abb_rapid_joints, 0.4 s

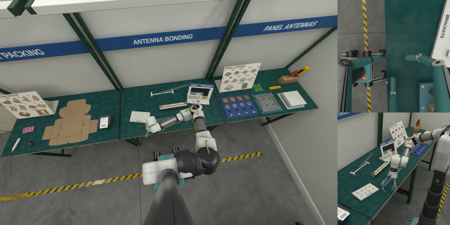R joints 65 16 -106 115 54 -69 137, 365 139 23, 0 21 -98, 86 -51 -11, 70, tips 0 -41 199, 35 21 199, -37 19 200. Torso joints 458. Base. Camera 38 -14 1160, 41 -6 -91, -16 -99 0
MoveAbsJ [65.0,16.5,-106.2,114.9,54.1,-69.1,136.8], vmax, fine, tool0;
g_MoveTo 69.9;
Set_thumb [0.0,-41.0,199.2];
Set_index [35.3,20.7,199.5];
Set_middle [-37.5,19.4,199.9];
Set_torso [457.9];
Set_base [0.0,0.0,0.0];

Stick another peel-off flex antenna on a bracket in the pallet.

MoveAbsJ [65.6,17.0,-106.5,115.3,55.2,-68.4,133.6], vmax, fine, tool0;
g_MoveTo 70.4;
Set_thumb [0.0,-41.2,199.2];
Set_index [35.5,20.9,199.5];
Set_middle [-36.3,20.5,199.7];
Set_base [0.1,0.1,0.0];
